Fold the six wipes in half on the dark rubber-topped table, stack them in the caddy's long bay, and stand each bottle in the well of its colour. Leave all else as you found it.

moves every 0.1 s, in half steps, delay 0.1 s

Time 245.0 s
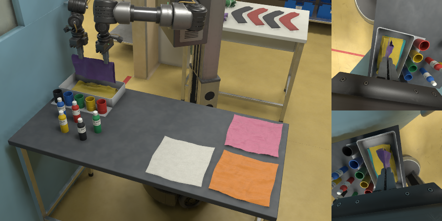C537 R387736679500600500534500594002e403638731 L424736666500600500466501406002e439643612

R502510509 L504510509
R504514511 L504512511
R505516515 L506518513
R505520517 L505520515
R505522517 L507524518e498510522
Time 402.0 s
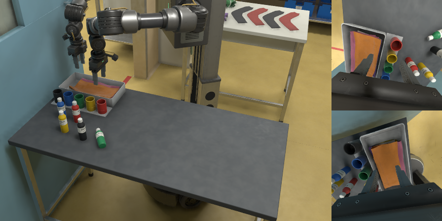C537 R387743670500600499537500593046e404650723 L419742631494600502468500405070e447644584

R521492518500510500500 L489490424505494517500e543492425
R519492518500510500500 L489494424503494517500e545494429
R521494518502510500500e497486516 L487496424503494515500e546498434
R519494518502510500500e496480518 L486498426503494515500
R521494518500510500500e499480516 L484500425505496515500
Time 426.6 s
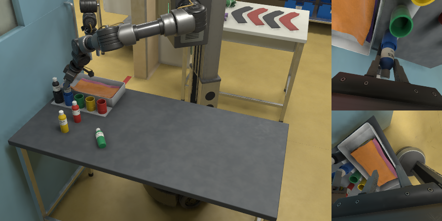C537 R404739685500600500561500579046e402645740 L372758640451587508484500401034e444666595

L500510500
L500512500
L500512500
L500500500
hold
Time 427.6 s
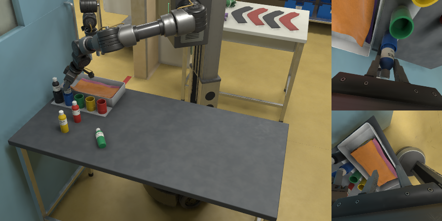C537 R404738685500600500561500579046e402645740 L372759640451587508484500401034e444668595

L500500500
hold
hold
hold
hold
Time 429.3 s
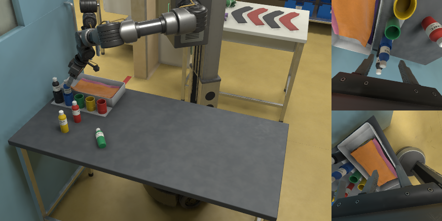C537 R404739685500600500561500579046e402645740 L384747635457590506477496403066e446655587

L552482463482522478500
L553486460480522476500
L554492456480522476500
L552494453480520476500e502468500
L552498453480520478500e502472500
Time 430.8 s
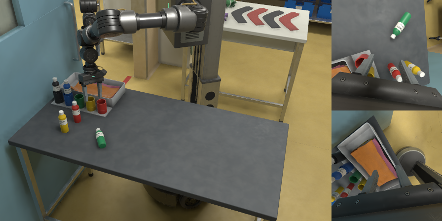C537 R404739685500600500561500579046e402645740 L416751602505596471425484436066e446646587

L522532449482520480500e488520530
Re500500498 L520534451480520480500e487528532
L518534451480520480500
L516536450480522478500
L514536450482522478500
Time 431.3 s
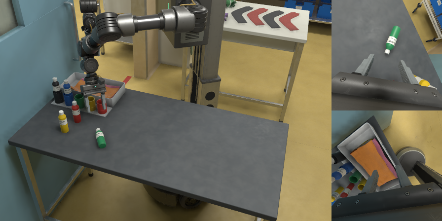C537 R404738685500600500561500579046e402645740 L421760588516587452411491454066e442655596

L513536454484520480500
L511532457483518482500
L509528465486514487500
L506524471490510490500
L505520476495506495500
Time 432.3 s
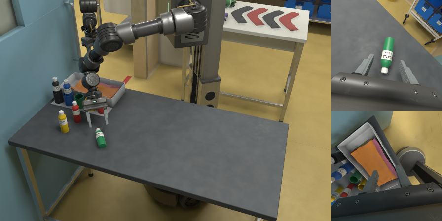C537 R404739685500600500561500579046e402645740 L424770575520577439405500469066e442668602

hold
L500506498498500500496
L503514496
L504524493
L502528490
L502530488500498500500
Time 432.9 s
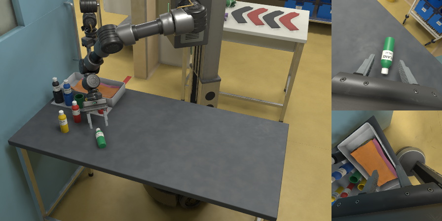C537 R404739685500600500561500579046e402645740 L425773575520576439405500469062e442671602

L504532489500498500496
L502532488
L502532488500500500496
L502526490
L504520493
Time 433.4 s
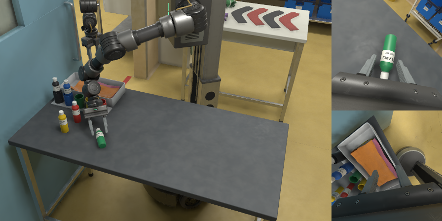C537 R404739685500600500561500579046e402645740 L425780572521576439405500468054e444679602

hold
hold
hold
L500500500500498500496
hold
L500500500500500500500
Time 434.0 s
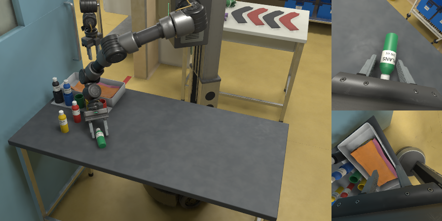C537 R404739685500600500561500579046e402645740 L425783571521576439405500468054e445682602

hold
L500500500500500500496
hold
L500500500500500500496
hold
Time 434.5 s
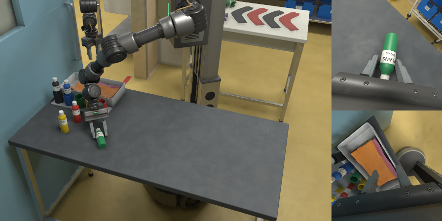C537 R404739685500600500561500579046e402645740 L425783571521576439405500467046e445682602

L500498500500500500496
hold
L500500500500500500496
hold
L500500500500500500496
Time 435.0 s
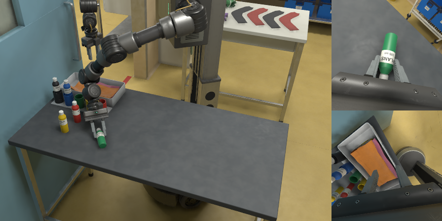C537 R404739685500600500561500579046e402645740 L425783571521576439405500467035e445682602

hold
L500500500500500500496
hold
L500500500500500502505
hold
L500500500500500500500
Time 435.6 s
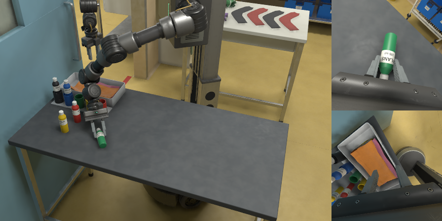C537 R404739685500600500561500579046e402645740 L425783571521576439405500467034e445682602

hold
hold
L500496500
L500492500e502500490
L500484500e503496484
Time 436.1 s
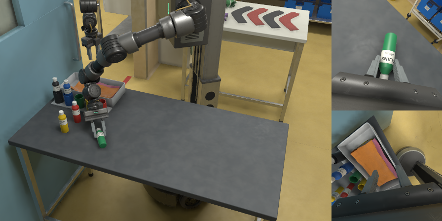C537 R404739685500600500561500579046e402645740 L425783571521576439405500468034e445682602

L502480500e501490484
L502474500e499480484
L502470500
L500466502503496505500
L501464506508492510500
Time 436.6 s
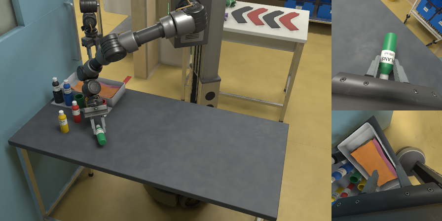C537 R404739685500600500561500579046e402645740 L425777571521577439405500468034e445678598

L500460508513488517500
L500460512518486520500
L499460516520484522500
L498460520520484522500
L500460522520484522500
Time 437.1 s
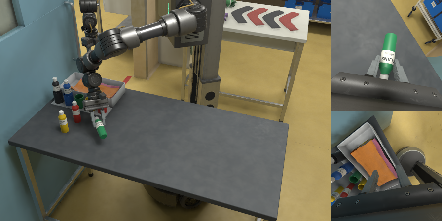C537 R404739685500600500561500579046e402645740 L425768574514587452410490457034e448665584

L497460524520484522500
L497462528520486522500
L494464531520486522500e525464456
L493466533520484522500
L491466535518484522500
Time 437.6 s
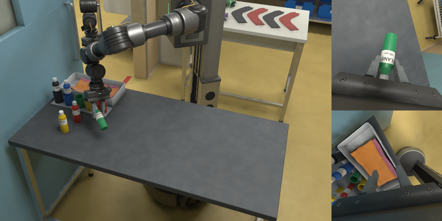C537 R404739685501600500561500579046e402645740 L424758581501595468420482443034e455655570

L489468536518484522500
L487470536520486522500
L484474538520486522500
L482476539520486522500
L480478541520484522500
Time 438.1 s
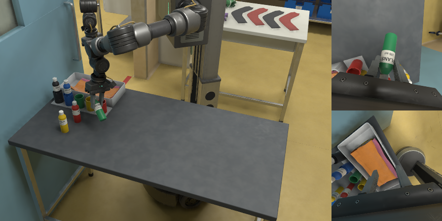C537 R404739685500600500561500579046e402645740 L421751590486598483432478430034e461651561

L478478540520484522500
L475480542520484524500
L475484542520484524500e513504486
L473486544520484524500
L471486541520486522500
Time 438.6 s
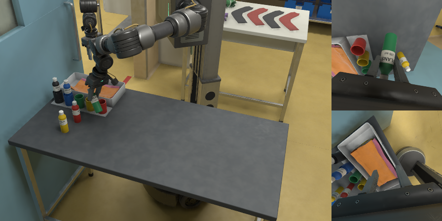C537 R404739685500600500561500579046e402645740 L415746600467594496447479418034e465652556

L471488543520484524500
L471488541520484524500
L471492543520484524500
L467492540520486524500
L469496541520486524500
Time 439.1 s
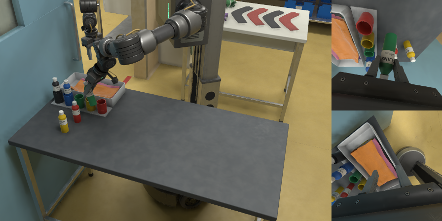C537 R404739685500600500561500579046e402645740 L407744610449586506463484409034e467657555

L469498541520486524500e504536499
L470500539520484522500
L468500538520484522500
L468500537520486522500
L471502535518486522500
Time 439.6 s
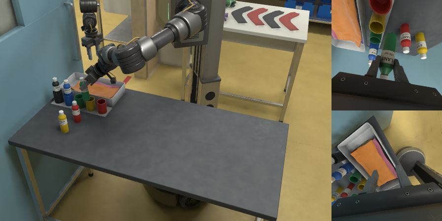C537 R404739685500600500561500579046e402645740 L399744620432573511478494403034e468667555

L471504533513490517500
L473508533
L473510533503500505500
L475510532
L480508529500500500500e476504528
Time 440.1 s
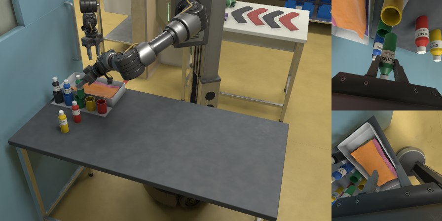C537 R404739685500600500561500579046e402645740 L391746629425565513483500401034e466677560

L483506523
L484506519
L486508518
L489504512
L494502509
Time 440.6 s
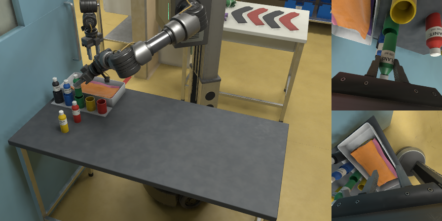C537 R404739685500600500561500579046e402645740 L388748633425565512484500401034e462678565

L497500505
hold
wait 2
L500502498
L500506498500500502500
L500510498
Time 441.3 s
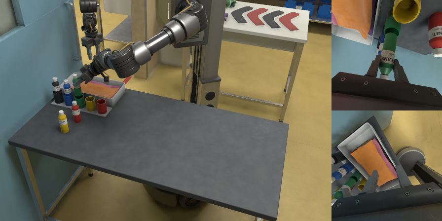C537 R404739685500600500561500579046e402645740 L387748634425565513483500401034e461678566

L502512500
L502512500
L502512500
L500512500
L500512500
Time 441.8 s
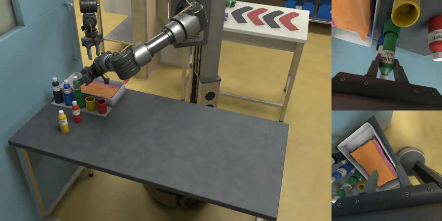C537 R404739685500600500561500579046e402645740 L387751634424564512483500401034e462681567

L502512500
L502510500e499504504
L500510500e497500504
L500510500
L500512500
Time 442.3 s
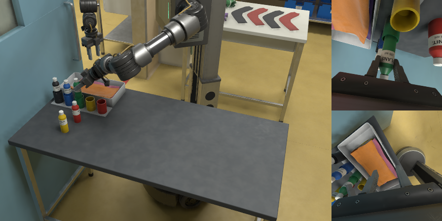C537 R404738685500600500561500579046e402645740 L387754634424564512484500401034e462682567

L500512500
L502512500
L502512500
L500512500
L500510502
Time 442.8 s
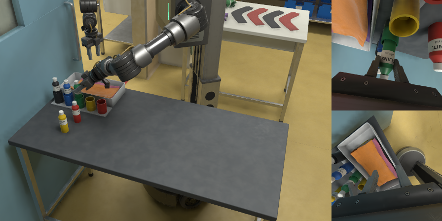C537 R404739685500600500561500579046e402645740 L387758634424564512484500401034e462684568

L500510500
L502512500
L502512500
L502512500
L500512500
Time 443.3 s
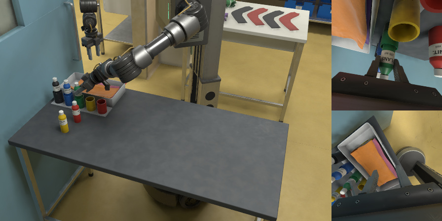C537 R404739685500600500561500579046e402645740 L387760634424564512484500401034e462686569

L500500500
hold
hold
hold
hold
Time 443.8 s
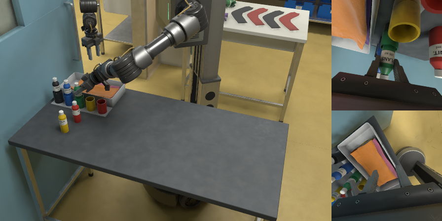C537 R404739685501600500561500579046e402645740 L387760634424564512484500401034e462686569

hold
L502500500500500500532
hold
hold
hold
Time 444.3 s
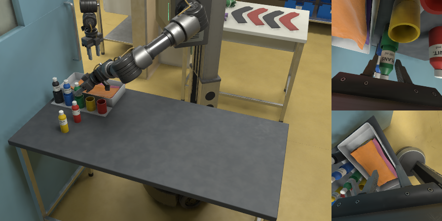C537 R404739685500600500561500579046e402645740 L387760634424564512483500401052e462686569

hold
hold
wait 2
L504494499
L508488500
L515480499
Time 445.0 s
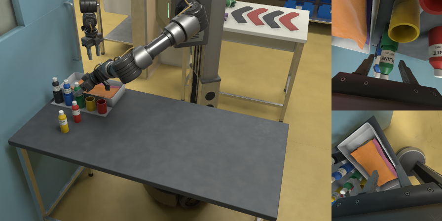C537 R404739685500600500561500579046e402645740 L388759634424564512484500401066e463686568

L521476498
L525468495
L531462490e511476474
L530460482500500498500e512468470
L528462471499500494500
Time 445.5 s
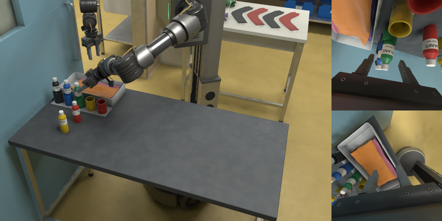C537 R404739685501600500561500579046e402645740 L394752632424564513483500401066e465683564

L524464462500500492500
L517466454498500489500
L508472449498500487500
L498476449498500487500
L488484447498500487500e507460483
